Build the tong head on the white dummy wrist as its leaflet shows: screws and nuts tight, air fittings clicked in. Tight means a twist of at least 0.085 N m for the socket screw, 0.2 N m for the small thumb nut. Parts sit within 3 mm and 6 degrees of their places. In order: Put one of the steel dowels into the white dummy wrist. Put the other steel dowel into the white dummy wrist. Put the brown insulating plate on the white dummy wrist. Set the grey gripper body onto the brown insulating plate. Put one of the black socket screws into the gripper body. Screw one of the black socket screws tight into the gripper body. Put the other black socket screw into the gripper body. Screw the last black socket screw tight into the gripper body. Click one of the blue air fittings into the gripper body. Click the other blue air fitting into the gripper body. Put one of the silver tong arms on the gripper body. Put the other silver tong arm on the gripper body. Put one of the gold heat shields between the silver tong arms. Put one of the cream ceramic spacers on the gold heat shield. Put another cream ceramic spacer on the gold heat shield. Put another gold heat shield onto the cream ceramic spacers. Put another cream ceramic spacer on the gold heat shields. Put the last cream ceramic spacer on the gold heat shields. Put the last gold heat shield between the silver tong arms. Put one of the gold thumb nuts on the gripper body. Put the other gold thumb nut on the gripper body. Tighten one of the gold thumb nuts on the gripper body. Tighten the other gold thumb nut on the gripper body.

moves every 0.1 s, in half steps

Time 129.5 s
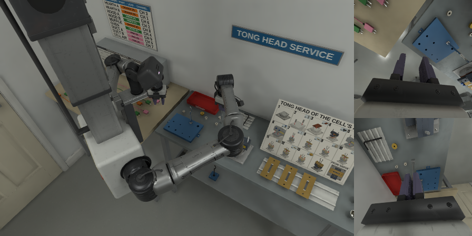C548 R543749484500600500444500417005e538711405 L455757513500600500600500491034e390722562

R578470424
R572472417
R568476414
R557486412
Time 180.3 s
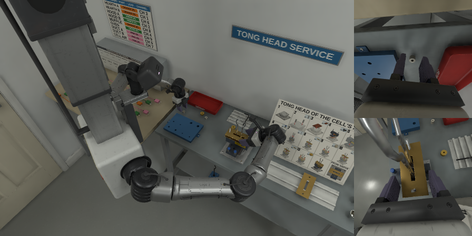C548 R566772454437565543557500582067e544741370 L485798538506600493576500565034e403739560

R509492494
R521478485
R532458477
R536440476500504500500
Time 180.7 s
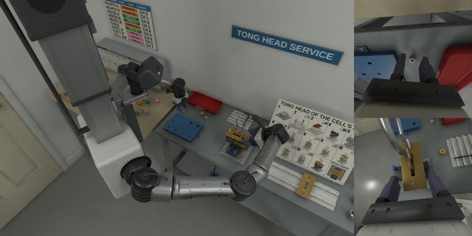C548 R569768452437565543557500582067e545738370 L485798538506600493576500565034e403739560

R525420482500506500466
R505404495500510500500
R484396510502512500500
R466396524500514500500e504454479
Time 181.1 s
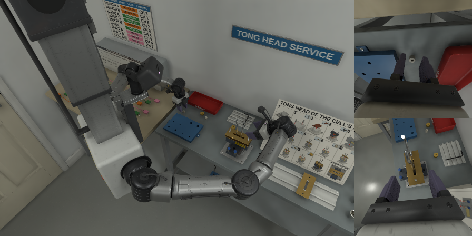C548 R571749450440565547562500578066e546730367 L485798538506600493576500565034e403739560

R451406539500516500500e503458487
R441416551500518500500e503462497
R433434561500518500500e501470504
R427450571500518500500
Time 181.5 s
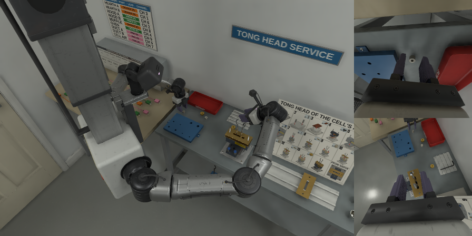C548 R562733458446565553570500571034e547722366 L485798538506600493576500565034e403740560

R425474579502520502500
R426496585502520502500
R431518586500520500500
R436536585500520500500
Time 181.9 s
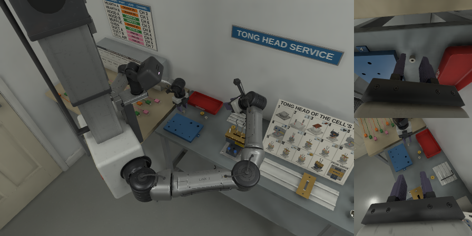C548 R545730477454565561580500560033e546720372 L485798538506600493576500565034e403739560

R442552584502522500500
R449562578502522500500
R453574576500522500500e493514544
R458580572500522500500
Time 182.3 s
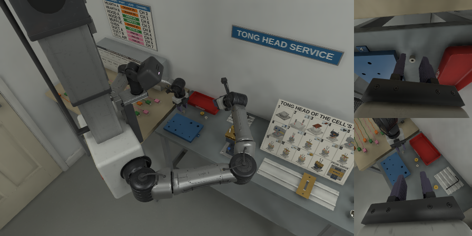C548 R534742493464565567588500547033e545723381 L485798538506600493576500565034e403739560

R464586569500522500500
R469590566500520500500
R473596563500518500500
R476598558500518500500
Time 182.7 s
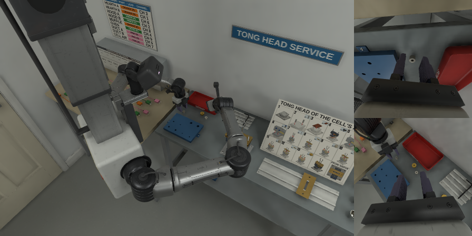C548 R526759507473565572594501534033e542729392 L485798538506600493576500565034e403739560

R481600555502518500500
R485604552502518498500
R486606548500516498500
R488600541500512498500
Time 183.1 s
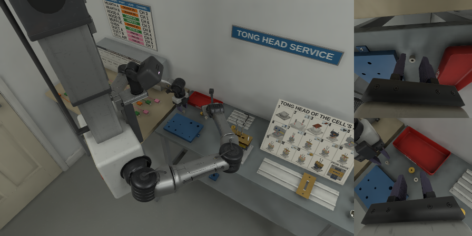C548 R522780518482564575597500523033e537737403 L485798538506600493576500565034e403739560

R492588530500510498500e473540538
R498568519
R502544510500504500500
hold
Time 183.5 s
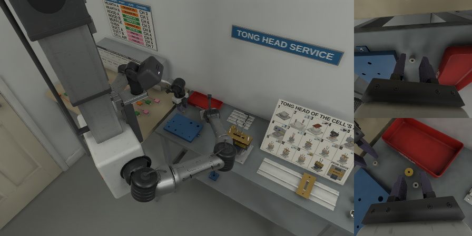C548 R521794523486564575598500519033e533745409 L485798538506600493576500565034e403739560

hold
hold
hold
R500510500
R500518502
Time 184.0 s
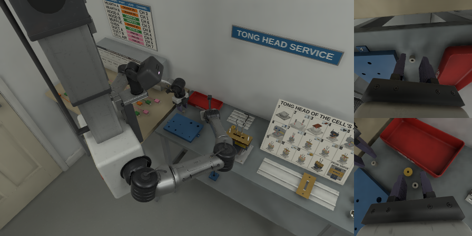C548 R521795523486564576598500518033e533745409 L485798538506600493576500565034e403739560

R498532502
R500534500
R500526500
R500510500
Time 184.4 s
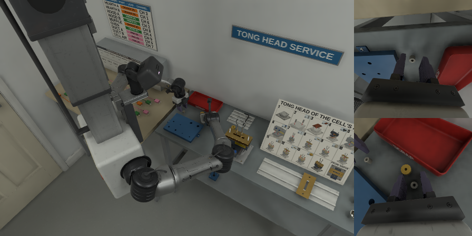C548 R521801523486564575598500518033e531749410 L485798538506600493576500565034e403739560

hold
R500500500500500498466
hold
hold
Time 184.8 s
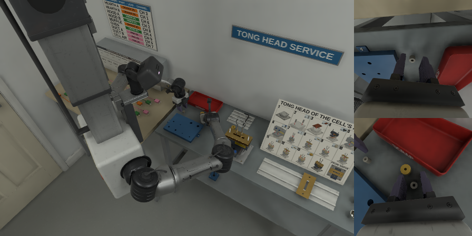C548 R521801523486564575598500518033e531749410 L485798538506600493576500565034e403739560

hold
hold
hold
R500496500
